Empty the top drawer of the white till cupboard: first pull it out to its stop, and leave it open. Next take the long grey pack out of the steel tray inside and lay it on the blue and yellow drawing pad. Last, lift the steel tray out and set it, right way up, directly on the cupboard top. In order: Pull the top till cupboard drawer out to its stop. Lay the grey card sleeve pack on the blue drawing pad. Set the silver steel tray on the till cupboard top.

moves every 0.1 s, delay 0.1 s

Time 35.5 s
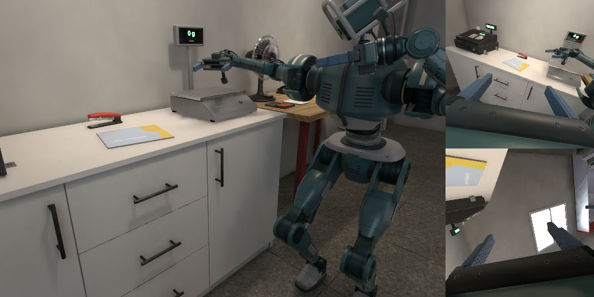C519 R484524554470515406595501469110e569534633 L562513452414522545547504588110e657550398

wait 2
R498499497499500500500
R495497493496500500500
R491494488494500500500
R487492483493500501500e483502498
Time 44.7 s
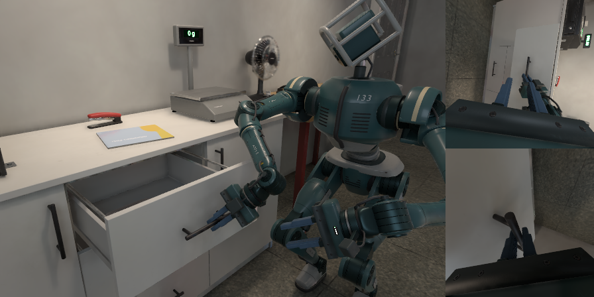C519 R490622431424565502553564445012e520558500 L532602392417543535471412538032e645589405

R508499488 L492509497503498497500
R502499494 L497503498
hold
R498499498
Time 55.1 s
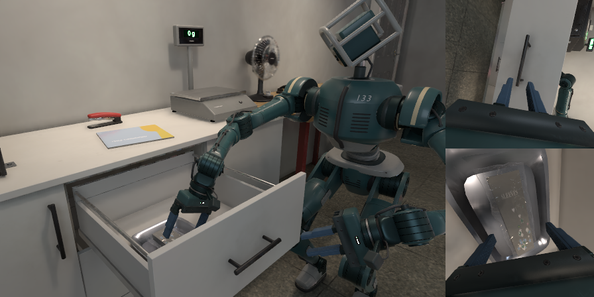C519 R468629430461591484434460436104e513571510 L545608393418544535467412534029e657591405

R515508516502499496500
R518504519503500495500
R520504520504500494500
R518503517503499495500
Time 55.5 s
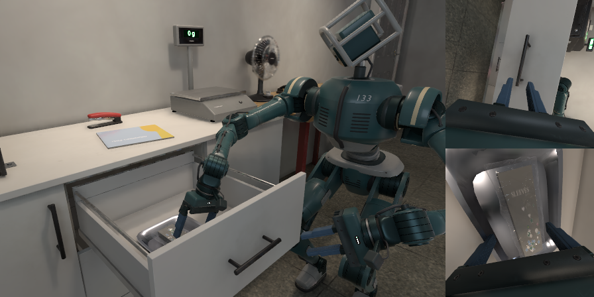C519 R475632437467594487433467434104e509573517 L545608393418544535467412534029e657591405

R513502514502499496500
R509502509
R504501504501500499500
hold
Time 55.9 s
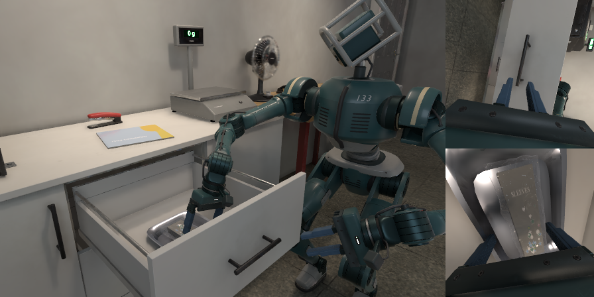C519 R480633442472595489432472433104e507574523 L545608393418544535467412534029e657591405

hold
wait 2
R498501497499500498500
R496502495498499496500
R493503493498497493500
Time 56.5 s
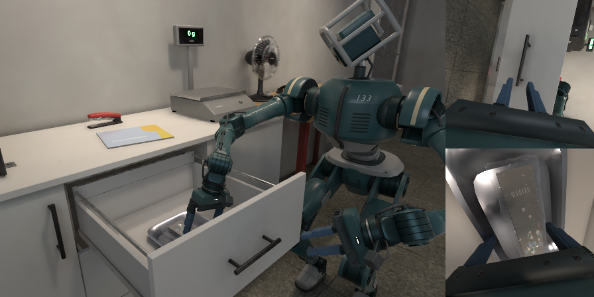C519 R480633442473596489431473433104e507575522 L545608393418544535467412534029e657591405

R492503492497496490500
R493503494495497487500
R494503496493497485500
R495503499492497485500
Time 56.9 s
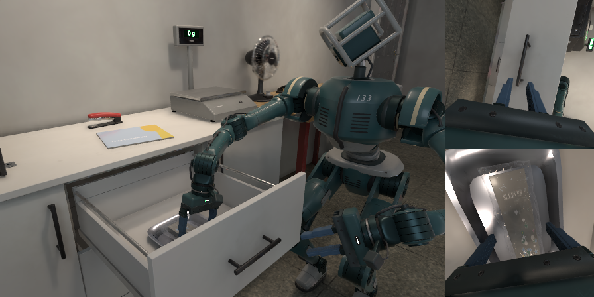C519 R477635439488598483431480430104e509575519 L545608393418544535467412534029e657591405

R498503500492498486500
R498503501494498487500
R498502501495498489500
R498501500496499492500
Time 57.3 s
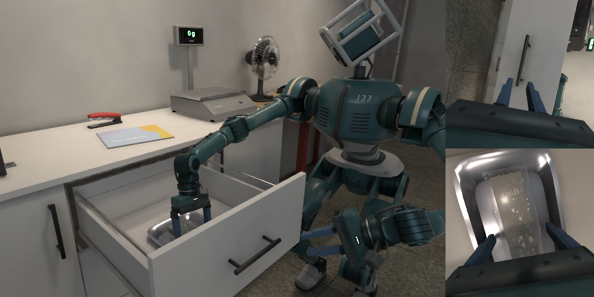C519 R475636439511596473430488429104e510576517 L545608393418544535467412534029e657591405

R499501500497499495500
hold
R500500500500500499500
hold
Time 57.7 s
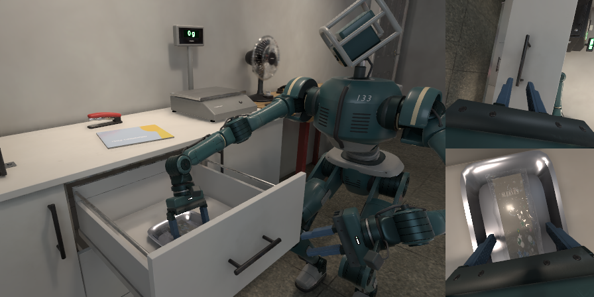C519 R475636439519593468431490429104e512576514 L545608393418544535467412534029e657591405

R500499500500500500495
hold
R499501501500500500495
R500501500500500500495
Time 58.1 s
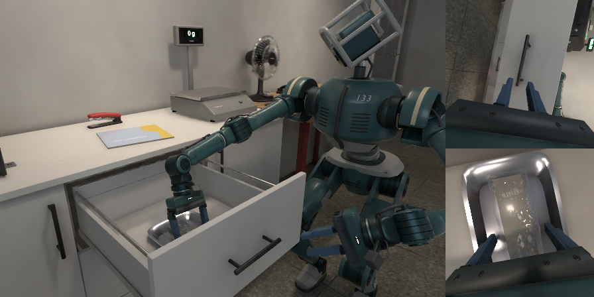C519 R475636439520593469431491429099e512575514 L545608393418544535467412534029e657591405

R500500500500500500495
R500500500500500500495
R500500500500500500495
R500500500500500500495
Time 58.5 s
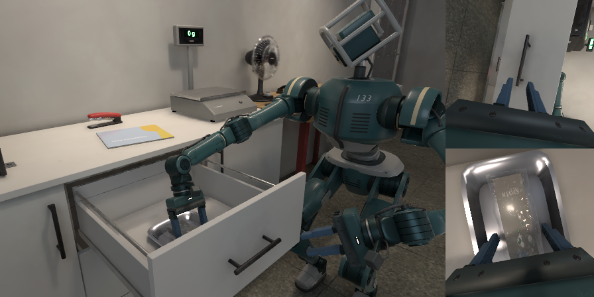C519 R475636439520593469431491429089e512575514 L545608393418544535467412534029e657591405

R500500500500500500495
R500500500500500500495
R500500500500500500495
hold
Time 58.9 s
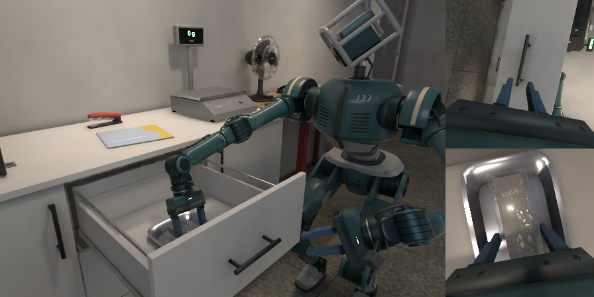C519 R475636439520593469431491429080e512575514 L545608393418544535467412534029e657591405

hold
R500500500500500500495
R500496500
R500490500
R500480499500501500500
R501469499500502500500
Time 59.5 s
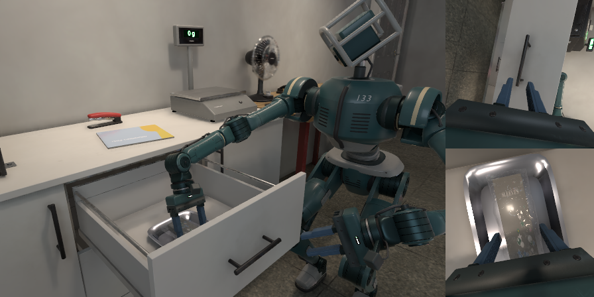C519 R475634439520593469430491429080e511575515 L545608393418544535467412534029e657591405

R501459500500504500500e487485515
R502454501500507500500
R503450502500511499500
R502449503500513499500
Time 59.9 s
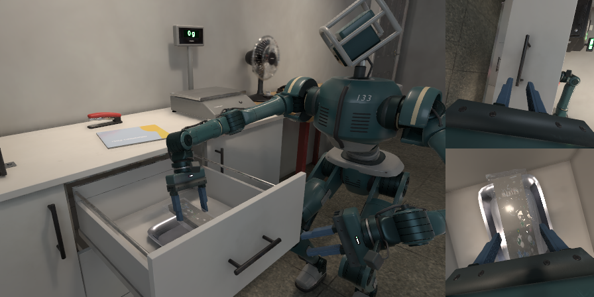C519 R476615439516593467424491435080e506570521 L545608393418544535467412534029e657591405

R501449505500514499500
R500452507501516499500
R498455509501517499500e494481513
R497459511500517500500e493481514
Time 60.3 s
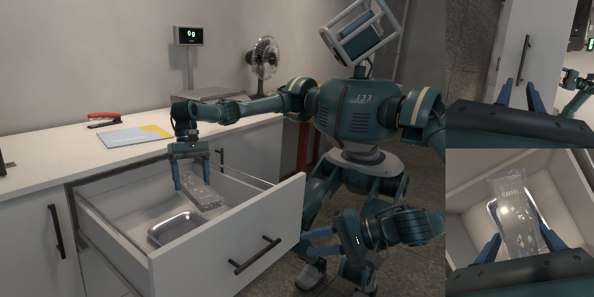C519 R476594442509593465411492455080e502562527 L545608393418544535467412534029e657591405

R496463512500518500500
R496467513500518499500
R494469515500517499500
R492472517500517500500
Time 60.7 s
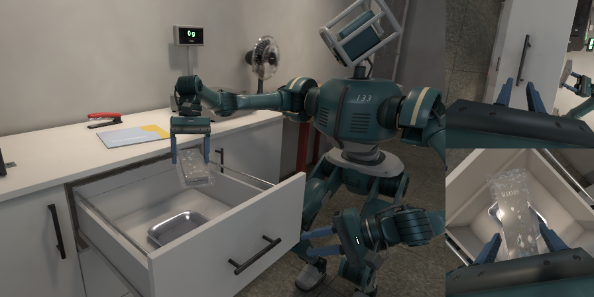C519 R474578448500593463402492480080e500555533 L545608393418544535467412534029e657591405

R488475521500517500500
R484478525500517499500
R480482529500517499500
R476486534501517500500
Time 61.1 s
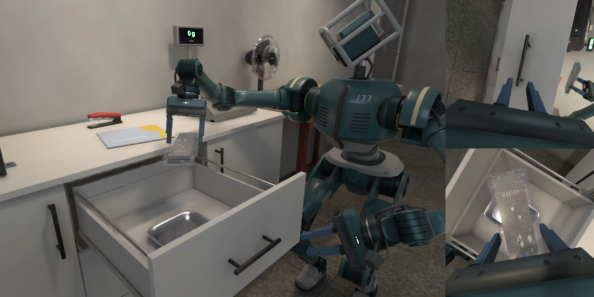C519 R468568458491593464400493507080e498551539 L545608393418544535467412534029e657591405

R472491538501517500500e497494526
R469496540500516500500
R467499541500515500500
R467502541500515500500
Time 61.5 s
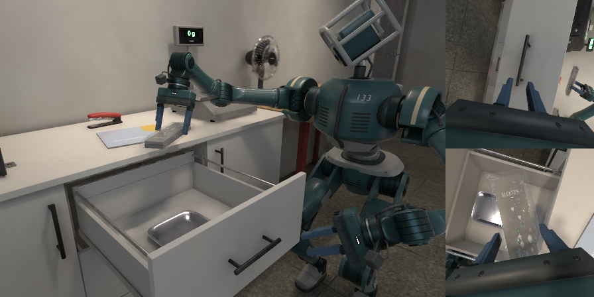C519 R456564475483593468405493531080e497549550 L545608393418544535467412534029e657591405

R467502542500515500500
R467501542500515500500
R467501542500514500500
R466501542500514501500
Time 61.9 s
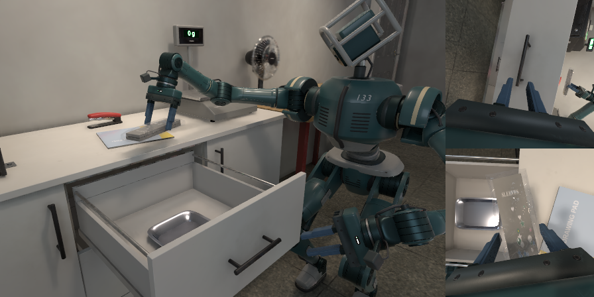C519 R441565493476593473415494552080e497549559 L545608393418544535467412534029e657591405

R467501542500515501500
R467501541500515500500e502494509
R467502542500514500500e501491506
R468504541501514500500
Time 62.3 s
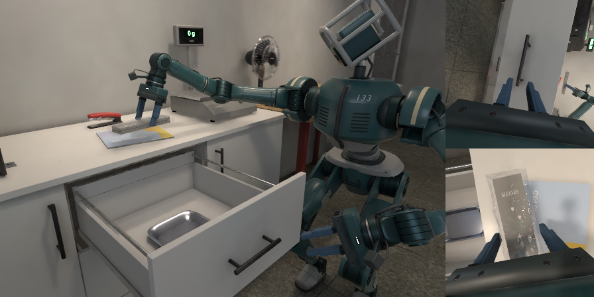C519 R426566512471593478428494570080e497548564 L545608393418544535467412534029e657591405

R470510536501512501500
R475517527500508501500
R482521518500505501500
R490518508
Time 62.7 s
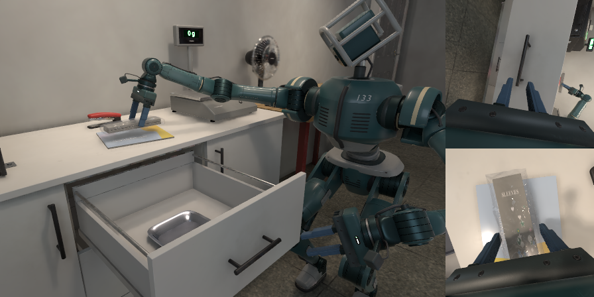C519 R415572527468593483440494580080e497547563 L545608393418544535467412534029e657591405

R495512503
R499504501500500500500
hold
hold
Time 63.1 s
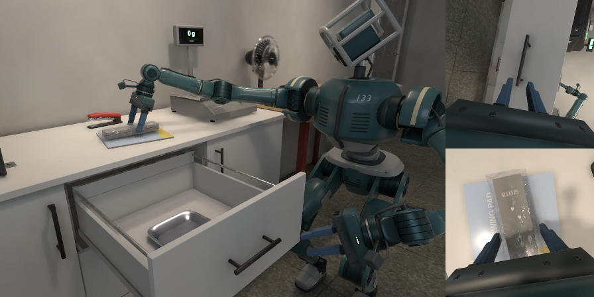C519 R413576528468593484441493581080e497549563 L545608393418544535467412534029e657591405

hold
R500501499
R500503499
R500505500
R500505501
R500505500
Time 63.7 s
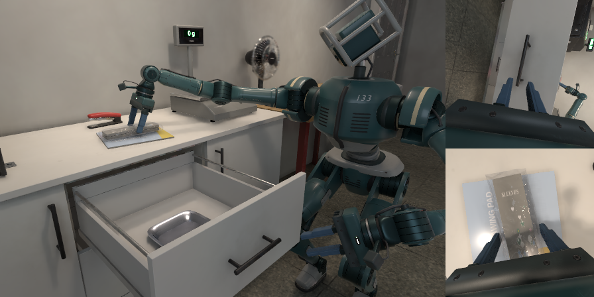C519 R413578528468593484441493581080e497549564 L545608393418544535467412534029e657591405

R500506500
R500500500
hold
hold
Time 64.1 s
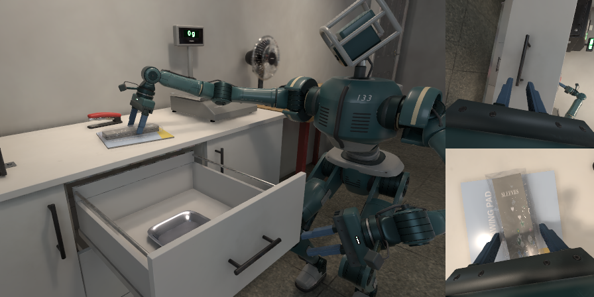C519 R413578528467593484441493580080e497550564 L545608393418544535467412534029e657591405

hold
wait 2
R500500500500500500522
hold
R501500500
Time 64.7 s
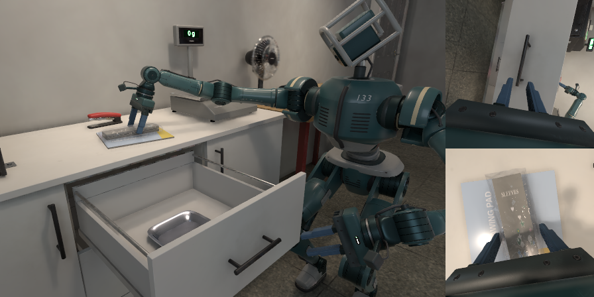C519 R413578528467593484441493581083e497550564 L545608393418544535467412534029e657591405

hold
R500500500
hold
hold
hold
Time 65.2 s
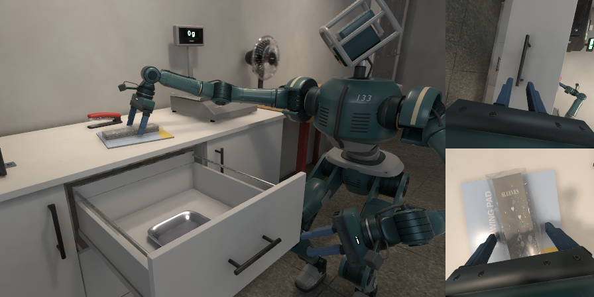C519 R413578528467593484441493581102e497550564 L545608393418544535467412534029e657591405

R500499500 L500499500
R500494500e500494499 L500495500e500495500
R500488500e500487499 L500488500e500487500
R500481500e500481499 L500481500e500481500
R500476500e500477498 L500476500e500478499
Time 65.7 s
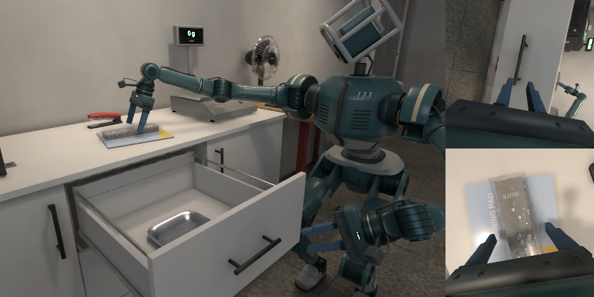C519 R413574528467593484441493581102e497547564 L545604393418544535467412534029e657588405

R500474500e500476497 L500474500e500478499
R500478500e500479498 L500478500e500480500
R500481500e500480499 L500480500e500480500
R500483500e500482500 L500482500e500481500
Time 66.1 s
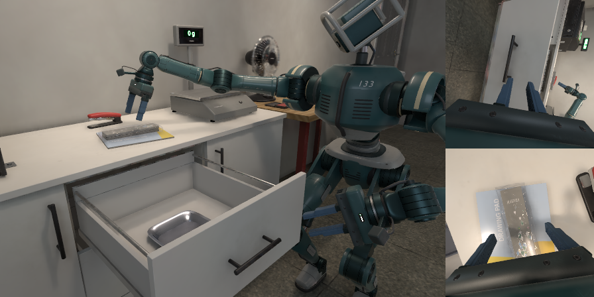C519 R413564528467593484441493581102e497537563 L545593393418544535467412534029e657579405

R500482500500500500500e500482500 L500482500e500481500
R500481500e500481500 L500482500e500481501
R500480500e500479500 L500480500e500480501
R500479500e500479500 L500479500e500479500
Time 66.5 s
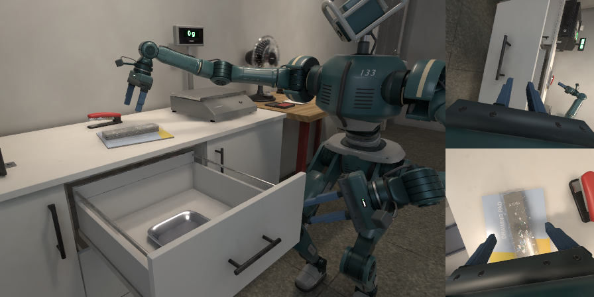C519 R413555528468593484441493580102e497529563 L545585393418544535467412534029e657570405

R500479501e500479500 L500479500e500480500
R500481500e500480500 L500481500e500480500
R500486500e500483502 L500486500e500482501
R500493500e500490502 L500492500e500488501
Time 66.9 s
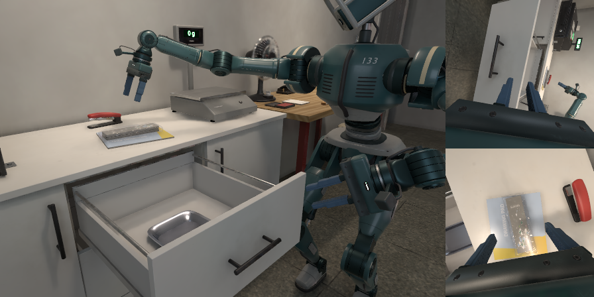C519 R413546528467593484441493580102e497520563 L545576393418544535467412534029e657561405

hold
hold
L500500500
hold
